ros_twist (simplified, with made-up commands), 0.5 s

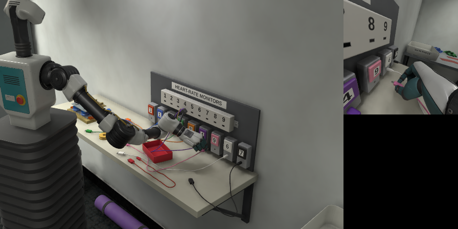R 330 -712 945, 34 -40 -85, -38 -89 26, 0, tips 16 36 124, 16 56 125, 7 45 62, -10 43 56, -22 42 50. Base. Camera -1200 -1150 1829, 85 34 -41, 37 -93 1

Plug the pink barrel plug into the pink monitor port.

twist: {linear: {x: 0.036, y: -0.021, z: -0.048}, angular: {x: 0.36, y: -0.29, z: -0.07}}
gripper: {position: 0.000}
thumb: {thumb_x: 0.000, thumb_y: 0.000, thumb_z: 0.000}
index: {index_x: 0.000, index_y: 0.000, index_z: 0.000}
middle: {middle_x: 0.000, middle_y: 0.000, middle_z: 0.000}
ring: {ring_x: 0.000, ring_y: 0.000, ring_z: 0.000}
little: {little_x: 0.000, little_y: 0.000, little_z: 0.000}
cmd_vel: {linear: {x: 0.000, y: 0.000}, angular: {z: 0.000}}
